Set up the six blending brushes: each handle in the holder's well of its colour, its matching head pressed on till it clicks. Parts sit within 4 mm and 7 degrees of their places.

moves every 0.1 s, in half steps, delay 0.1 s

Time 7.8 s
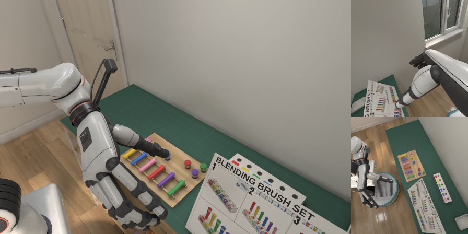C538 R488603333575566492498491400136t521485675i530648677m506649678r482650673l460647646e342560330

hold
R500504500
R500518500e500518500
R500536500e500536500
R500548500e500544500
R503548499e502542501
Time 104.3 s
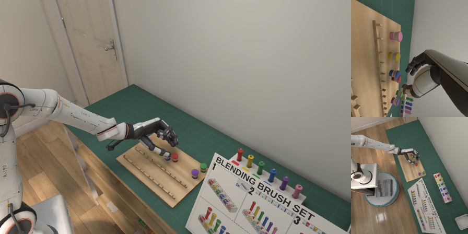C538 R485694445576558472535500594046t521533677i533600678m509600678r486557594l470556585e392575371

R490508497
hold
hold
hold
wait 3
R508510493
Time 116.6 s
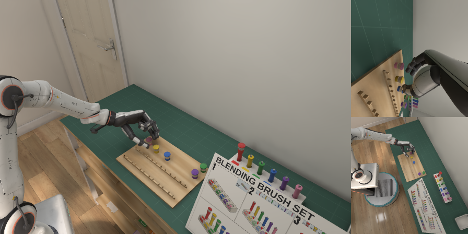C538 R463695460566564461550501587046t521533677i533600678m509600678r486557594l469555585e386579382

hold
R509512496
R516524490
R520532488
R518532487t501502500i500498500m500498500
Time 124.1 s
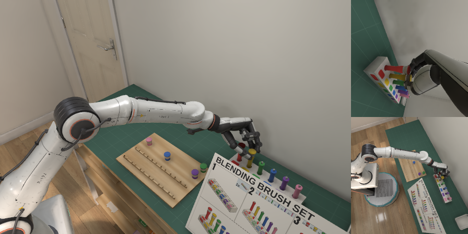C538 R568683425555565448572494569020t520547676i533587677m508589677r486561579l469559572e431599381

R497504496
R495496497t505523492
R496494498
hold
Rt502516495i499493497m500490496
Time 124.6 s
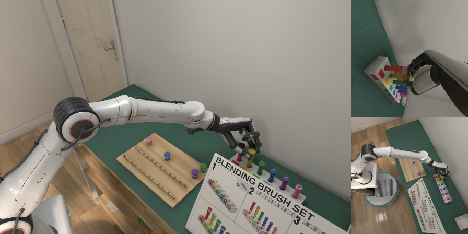C538 R567683425555565448572495569020t522547676i533588678m509589677r486561579l469559572e430599381

Rt501515496i499494498m500491497
hold
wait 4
Rt501508498i500497499m500495498
Rt500500499i500499500m500499500
Rt500499500i500501500m500501500
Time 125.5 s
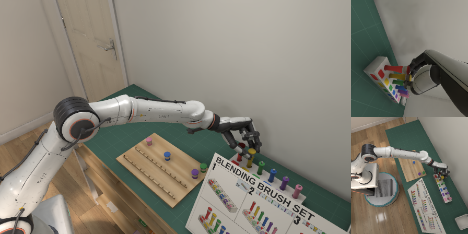C538 R567683425555565448572495569021t522547676i533588678m509589677r486561579l469559572e430599381

Rt500499500i500502500m500502500
Rt500499500i500503500m500503500
Rt500498500i500503500m500503500
Rt500497500i500503500m500503500
Rt500496500m500501500r500499502l500499502
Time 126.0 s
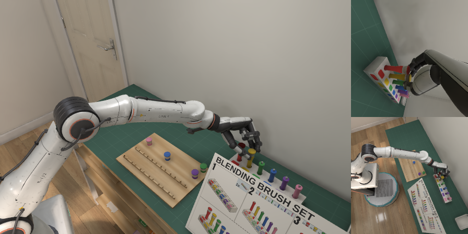C538 R567683425555565448572495569028t522544676i533592678m509593677r486561579l469559572e430599381

Rr500497509l501497508
Rt500497500i500501500r500499507l501498505
Rr500499504l501497505
Rr500500503l501498504
Rl501498504
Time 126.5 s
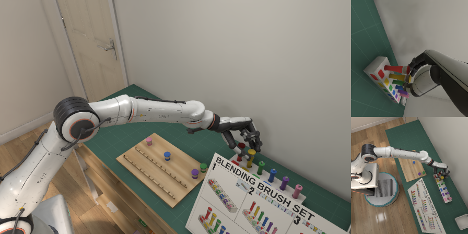C538 R567683425555565448572495569033t521539676i533594678m509594677r486559587l469557578e430599381

Rr500500503
Rr500500503l500500502
R495490502t500494500i500506500m500506500r500500503l500500502
R486476509r500500503l500501502
R475462514500494500500r500499502
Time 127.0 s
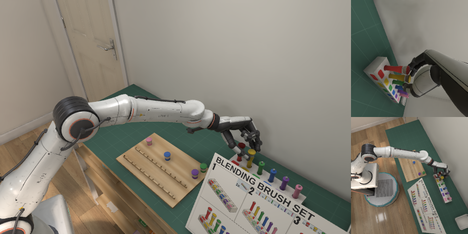C538 R567682426555565448572495569039t521536676i533597678m509597677r486558592l470555583e430599381

R465452516499486502500
R460452509498480504500r500499501
R459462501498474504500
R455472495500468504500
R453480491500468504500
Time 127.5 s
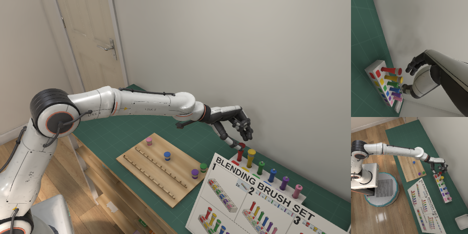C538 R556670430564566459556497583045t521533676i534600678m509600677r486557594l470555584e419587373

R450488488501468503500
R448498487499466502500
R449508485499466502500
R449520485499468502500
R446534483499468502500
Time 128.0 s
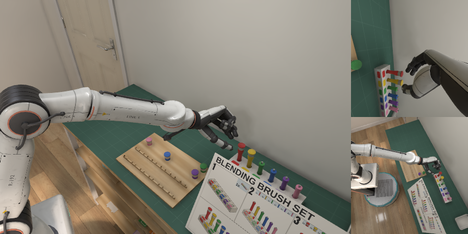C538 R545669428572566478530498595045t521533676i534600678m509600677r486557594l470555584e411580365

R441540483499468502500
R439542482500468500500
R439540482501468498500
R444540482499468497500
R450538483499468497500
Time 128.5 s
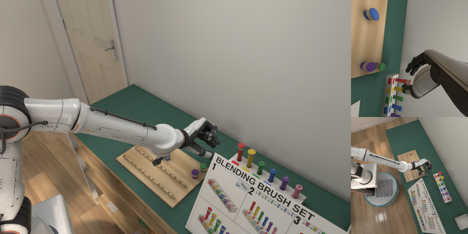C538 R528679425577564503497499600045t521533676i534600678m509600677r486557594l470555584e405576357

R454536485499468497500
R456534484500468496500
R460532486500468496500
R462532487499470497500
R470530489500476500500
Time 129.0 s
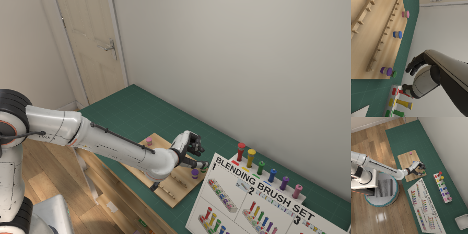C538 R517687423576560524470500595045t521533676i534600678m509600677r486557594l470555584e407576354

R475530492500480500500
R487528495500486500500
R500526500500492500500
R505518503
hold
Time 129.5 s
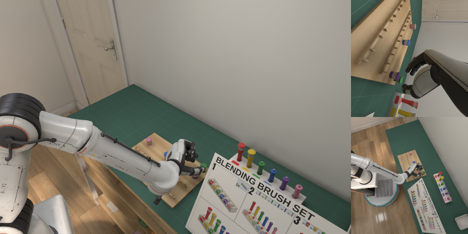C538 R513695423573559535457500590045t521533676i534600678m509600677r486557594l470555584e413579354

hold
hold
hold
R507510504
R516522508
R520532510501500498500
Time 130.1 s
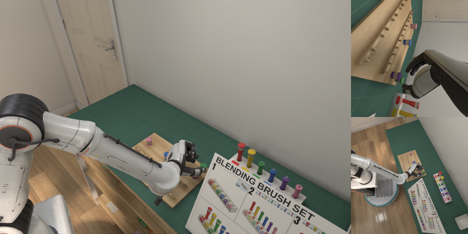C538 R515697424572560535457500590045t521533676i534600678m509600677r486557594l470555584e417581355

R520530508t500501500i500498500m500499500
R515522506t500503500i500499500r500500499
R507514504t500501500r499500500
R504506502t500504500i500499500m500498500r500500499
Rt501510498i500495499m500495499r500501496l501501497
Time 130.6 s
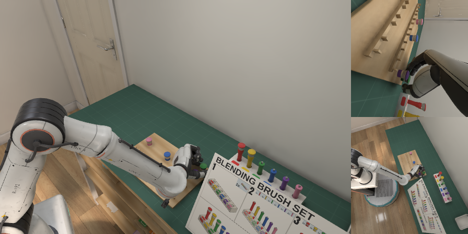C538 R519704426573559535457500590042t521535676i533599678m509599677r486557593l470555584e423585357

Rt500501500i500499500m499500500r501500500l501500500
Rt500505499i500497499m500497499r500500499l501500499
Rt499499502i500498501m500497501r500500503l500499502
Rt499506501i500492501m500491501
Rt500508501i500491501m500490501
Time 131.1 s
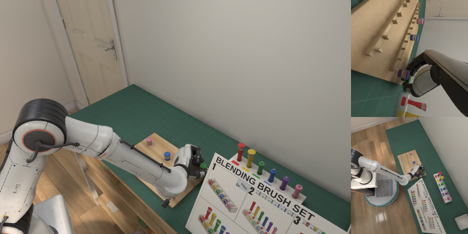C538 R519704426573559535457500590033t522541676i534595677m509595677r486557592l470556583e423585357

Rt500504500i500495500m500497500
Rt501510497i499497498m500497498r500500498l500501498
Rt502520493i499494497m499492495r500500496l501501496
Rt502526491i498490496m499488494r500500496
Rt502523492r500500496l501501496
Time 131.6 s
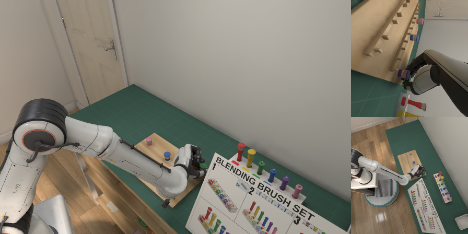C538 R519704426573559535457500590022t522546676i533589677m509590677r486557591l470556582e423585357

Rt502524492i498488496m500487495r500500496l501501496
Rr500500496
Rr500501496l500501497
Rr499501496l500501497
R498494499
